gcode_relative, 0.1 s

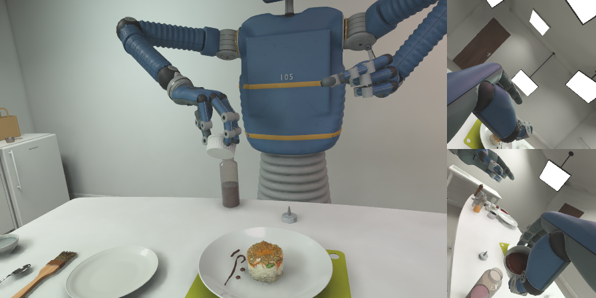R 653 -134 227, 26 32 -91, 49 77 42, 80, tips 27 20 198, 42 126 200, 11 126 199, -18 68 90. L 602 198 393, 54 -83 -11, -83 -51 -21, 35, tips 27 -33 198, 27 -117 200, 11 -70 120, -18 -65 107. Camera 1528 185 447, -91 -33 -25, -32 95 -7

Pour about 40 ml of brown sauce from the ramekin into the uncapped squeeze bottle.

T1 G91 G1 X0.0 Y0.0 Z0.0 A0.0 B0.0 C0.0 S65.1
T2 G91 G1 X0.0 Y0.0 Z0.0 A0.0 B0.0 C0.0 S34.4
